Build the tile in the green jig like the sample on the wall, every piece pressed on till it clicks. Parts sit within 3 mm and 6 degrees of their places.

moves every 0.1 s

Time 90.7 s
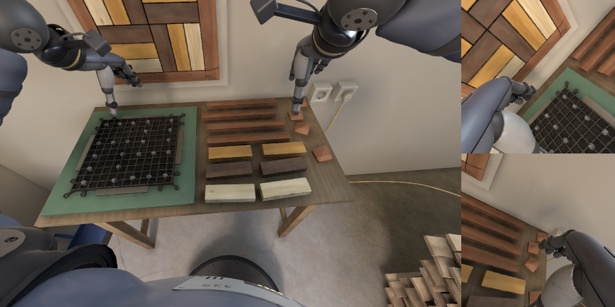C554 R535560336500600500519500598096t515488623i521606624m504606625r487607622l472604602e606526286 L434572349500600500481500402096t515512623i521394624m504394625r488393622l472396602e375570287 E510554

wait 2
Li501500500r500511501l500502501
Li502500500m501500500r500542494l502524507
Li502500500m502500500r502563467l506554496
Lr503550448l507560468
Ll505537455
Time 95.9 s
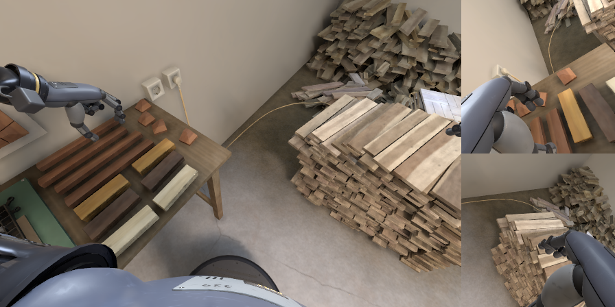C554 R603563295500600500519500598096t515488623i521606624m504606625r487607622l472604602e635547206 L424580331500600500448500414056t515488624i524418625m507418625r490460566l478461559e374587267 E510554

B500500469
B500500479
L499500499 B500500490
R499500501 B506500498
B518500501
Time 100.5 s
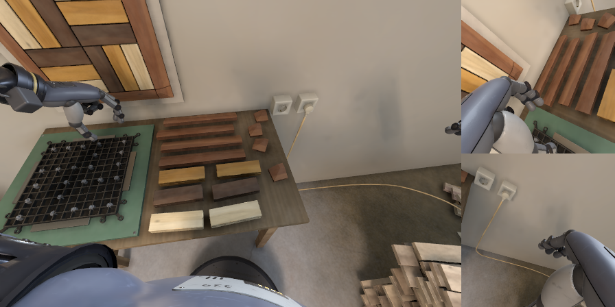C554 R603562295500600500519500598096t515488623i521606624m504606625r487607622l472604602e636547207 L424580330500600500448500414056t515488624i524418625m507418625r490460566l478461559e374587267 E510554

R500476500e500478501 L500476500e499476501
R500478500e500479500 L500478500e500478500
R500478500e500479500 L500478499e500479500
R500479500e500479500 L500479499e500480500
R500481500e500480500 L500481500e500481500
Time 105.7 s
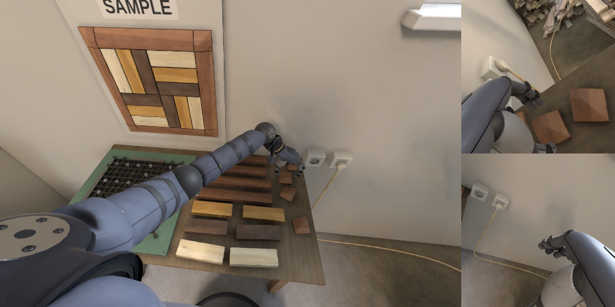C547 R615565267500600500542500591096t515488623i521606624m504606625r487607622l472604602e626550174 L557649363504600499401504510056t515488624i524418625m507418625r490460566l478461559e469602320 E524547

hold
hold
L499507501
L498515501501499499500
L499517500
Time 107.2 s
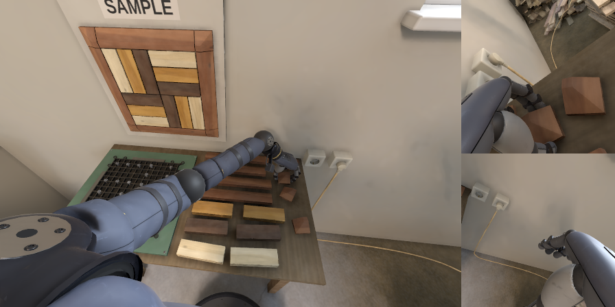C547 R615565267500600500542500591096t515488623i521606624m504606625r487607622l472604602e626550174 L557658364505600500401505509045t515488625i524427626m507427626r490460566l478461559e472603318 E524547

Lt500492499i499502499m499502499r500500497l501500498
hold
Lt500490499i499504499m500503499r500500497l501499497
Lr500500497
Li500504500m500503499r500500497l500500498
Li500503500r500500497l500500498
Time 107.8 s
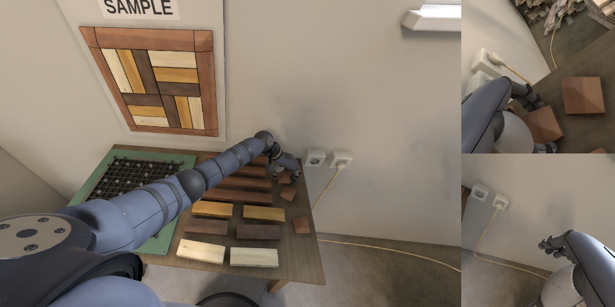C547 R615565267500600500542500591096t515488623i521606624m504606625r487607622l472604602e626550174 L557658364505600500400505509045t515488624i523427625m506427625r490460561l479460556e472603318 E524547

L499499500
L499488500r500499498l500499498
L496477499
L489471497
L475477493i500504499m500504499r500499499l500499499
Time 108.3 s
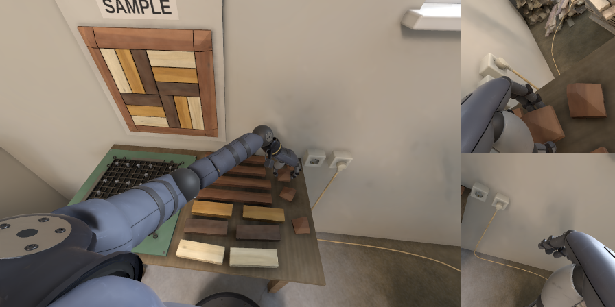C547 R615565267500600500542500591096t515488623i521606624m504606625r487607622l472604602e626550174 L555650363505600500401505509045t515487624i524427625m506427625r490459559l478459553e466604319 E524547

L460488489
L450497487499501500500
L447500486
L447500485
L447500485
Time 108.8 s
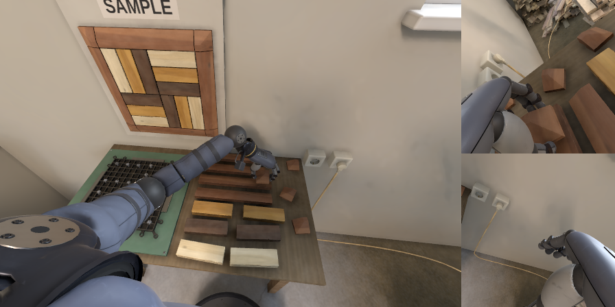C547 R615565267500600500542500591096t515488623i521606624m504606625r487607622l472604602e626550174 L530647356506600500401505510045t515487624i524427625m506427625r490458558l478458552e441610315 E524547

L447501486
L448501486
L448501486
L447500486
L447500485
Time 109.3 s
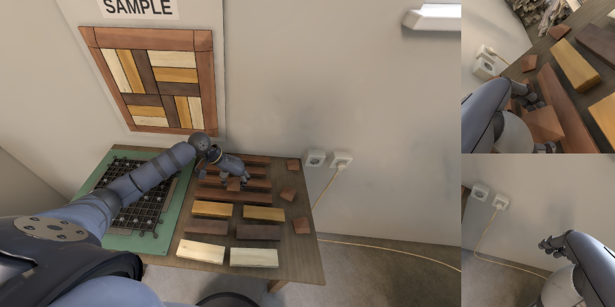C547 R615565267500600500542500591096t515488623i521606624m504606625r487607622l472604602e626550174 L501647349506600500401505510045t515487624i524427625m506427625r490458558l478458552e414608305 E524547

L448500485
L448501486
L447501486
L447500486
L447500486
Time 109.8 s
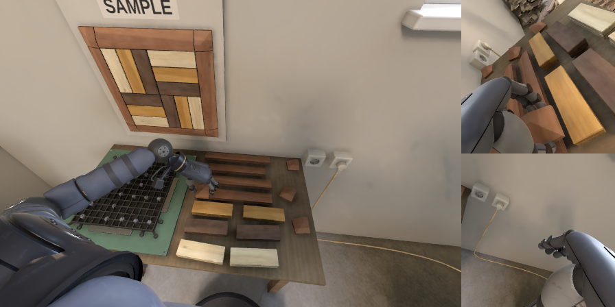C547 R615565267500600500542500591096t515488623i521606624m504606625r487607622l472604602e626550174 L473647341506600500401505510045t515487624i524427625m506427625r490458558l478458552e389595293 E524547

L447501486
L448501486e472465476
L448501485e477471472
L448501485e483482468
L447501485499501501500
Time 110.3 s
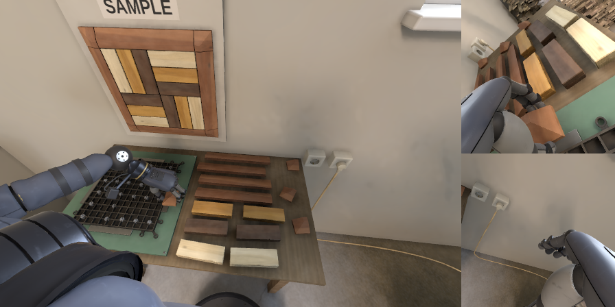C547 R615566267500600500542500591096t515488623i521606624m504606625r487607622l472604602e626550174 L445647334506600500401506510045t515487624i524427625m506427625r490458558l478458552e375579278 E524547

L447501485
L446502485
L446502485e501511465
L446502484e504513468
L446502484e506514472
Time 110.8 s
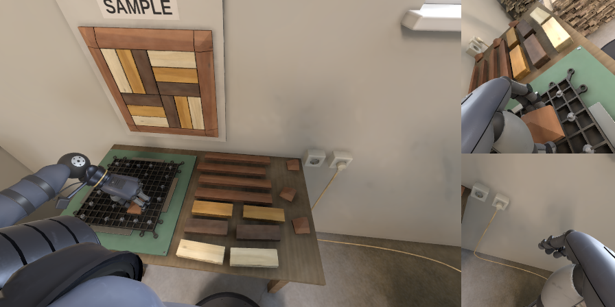C547 R615566267500600500542500591096t515488623i521606624m504606625r487607622l472604602e626550174 L416647327506600500401506511045t515487624i524427625m506427625r490458558l478458552e373583259 E524547

L447502484e506513478
L447502485t501491500r499499499e506512485
L447502485e506510489
L447502484
L447502484
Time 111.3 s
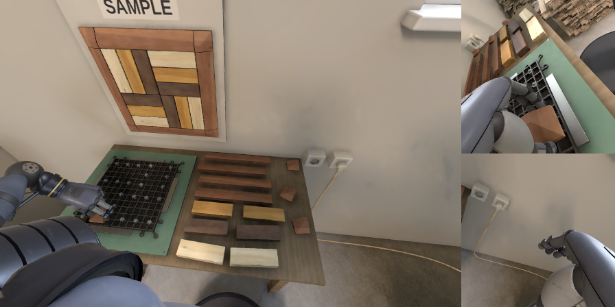C547 R615566267500600500542500591096t515488623i521606624m504606625r487607622l472604602e626550174 L387647320506600500401506511045t515487625i524427625m506427625r490458557l478458552e376587251 E524547

L447502484499501501500
L449502484
L451503485
L457503487
L466502489499500500500
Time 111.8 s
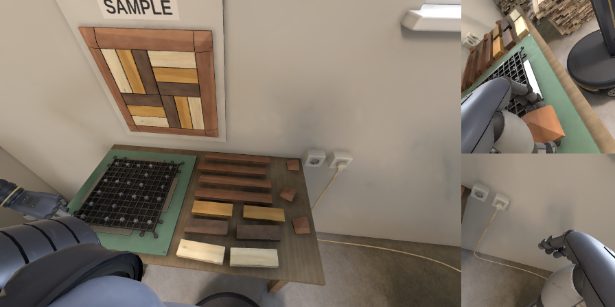C547 R615566267500600500542500591096t515488623i521606624m504606625r487607622l472604602e626550174 L361647313505600501401505512045t515487625i524427625m506427625r490458557l478458552e374583255 E524547

L479501492
L491501496
hold
hold
hold
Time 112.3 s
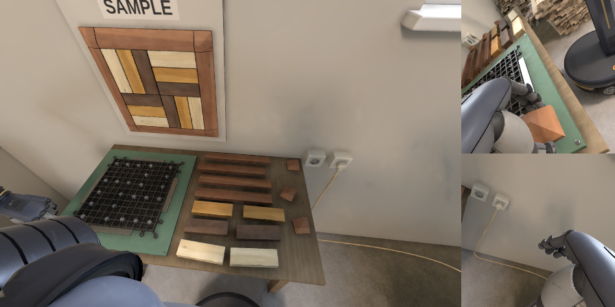C547 R615566267500600500542500591096t515488623i521606624m504606625r487607622l472604602e626550174 L355648311505600500401505512045t515487625i524427625m506427625r490458557l478458552e373582258 E524547

hold
hold
L499501499
hold
L500500500
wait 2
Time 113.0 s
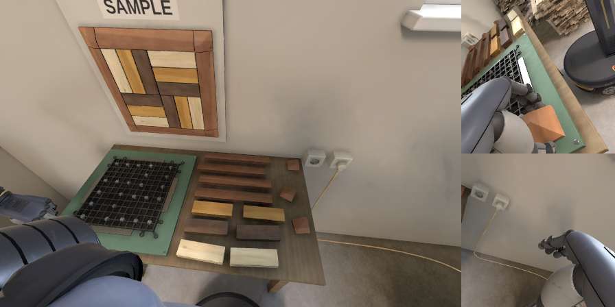C547 R615566267500600500542500591096t515488623i521606624m504606625r487607622l472604602e626550174 L355648311505600500401505512045t515487625i524427625m506427625r490458557l478458552e373582258 E524547

L501507501501500501500
L502513501
L502514500501500501500
L500511500
L500509500
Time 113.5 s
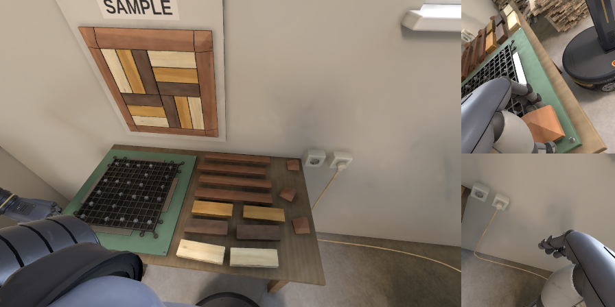C547 R615566267500600500542500591096t515488623i521606624m504606625r487607622l472604602e626550174 L356654311504600501401504512045t515487625i524427625m506427625r490458557l478458552e374584258 E524547

L500506500t501494500i499503500m500503500
Lt500498500i500501500m500501500
L500501500t500501500i500499500m500499500
Lt500502500i500498500m500498500
Lt500503500i500497500m500497500
Lt500504500i500496500m500496500
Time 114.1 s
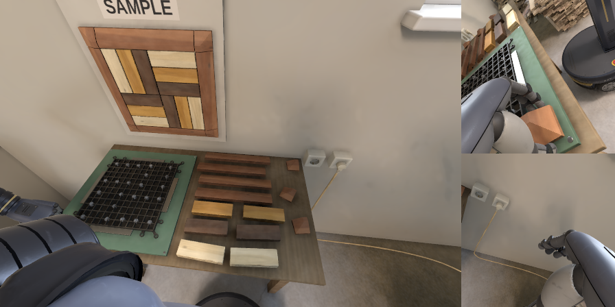C547 R615566267500600500542500591096t515488623i521606624m504606625r487607622l472604602e626550174 L356655311504600501401504512051t515490625i524424625m506424625r490458557l478458552e375585259 E524547

L500500500t500505500i500490500m500490500r500501504l500501502
Lt500502500l501502505
Ll500501504
Li500498500r500500502l500500503
L500498500r500500502l500500502
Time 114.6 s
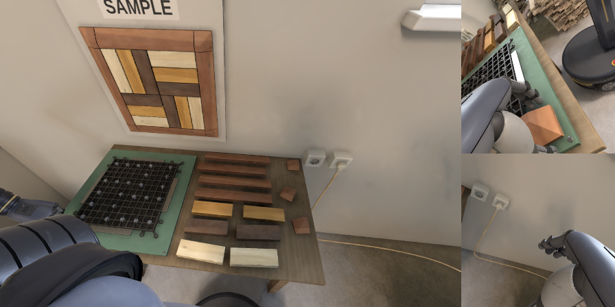C547 R615566267500600500542500591096t515488623i521606624m504606625r487607622l472604602e626550174 L356655311504600501401504512063t515493625i524415625m506415625r490459562l478460557e375585259 E524547

L502490500e497493495
L506482500r500500502
L517483499499500500500r500500502l501500501
L525490499r500500502
L520501500
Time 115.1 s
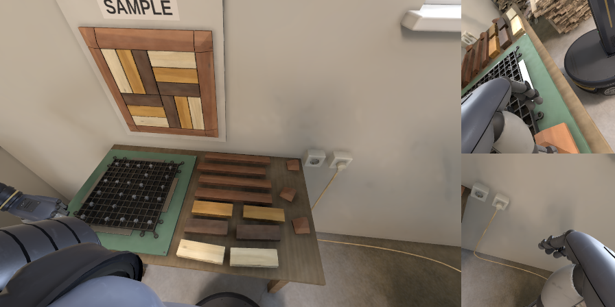C547 R615566267500600500542500591096t515488623i521606624m504606625r487607622l472604602e626550174 L363649311504600500401503512063t515493625i524415625m506415625r490459565l479460559e374583253 E524547

L509511500r500501501l500501501
L502515500
L500514500r500501501
L500513499499500499500t500497500
Lt500496500
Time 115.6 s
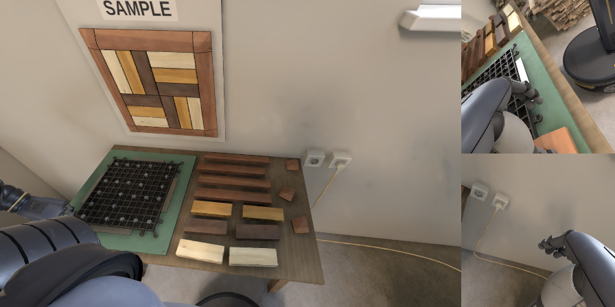C547 R615566267500600500542500591096t515488623i521606624m504606625r487607622l472604602e625550175 L364652312501600501401501512067t514497624i524415625m506415625r490460566l478461560e374585253 E524547

Lt501494500
Lt501493501
Lt501493501
L499513499t501493501
L499515499t501492501
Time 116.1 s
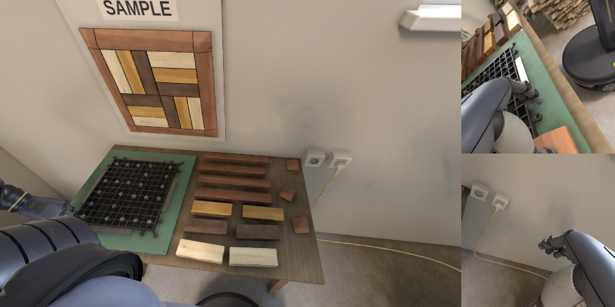C547 R615566267500600500542500591096t515488623i521606624m504606625r487607622l472604602e625550175 L363652312500600501401500511066t515495624i524415625m506415625r490460566l478461560e374585253 E524547

L499516499
Lt501491501
Lt501490501
Lt501489501
L498513498t500489501i500503500m500503500
L499504498t500492501i500502500m500502500r500500499
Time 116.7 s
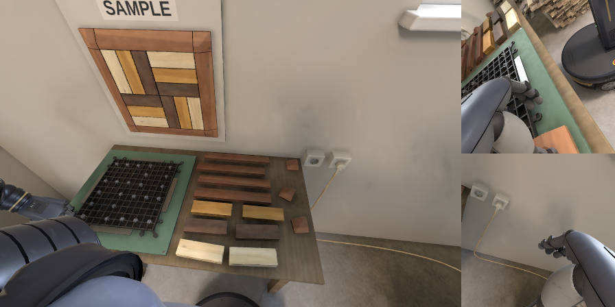C547 R615566267500600500542500591096t515488623i521606624m504606625r487607622l472604602e625550175 L363652312499600501401499512064t515495624i524415625m506415625r490460566l478461560e374585253 E524547

L501494499t501490500i500503500m500504499r500500497l501500497
L511488500499502495500t502490500i500503500e498495497
L525485500499505497500t501491500i500503500m500503500r500500497
L540489500500508499500t500501500i500499500m500499501r500500502l500500502
L550496501500510499500i500499500r500500502l500500502
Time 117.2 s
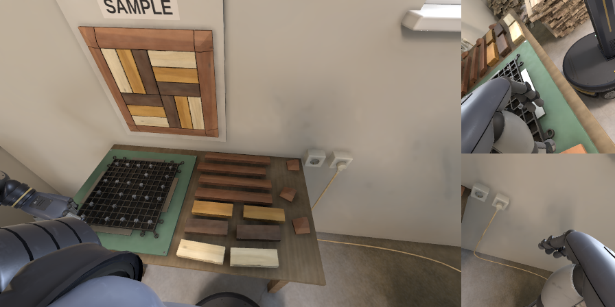C547 R615565267500600500542500591096t515488623i521606624m504606625r487607622l472604602e626550174 L374647311503600500402503518051t515485624i524419625m506419625r490460563l479461557e375584248 E524547

L553500502500511499500r500500502
L553501502500511500500r500500501l500500501e501503499
L554501502500511500500
L555500501500511500500
L555499501501511500500
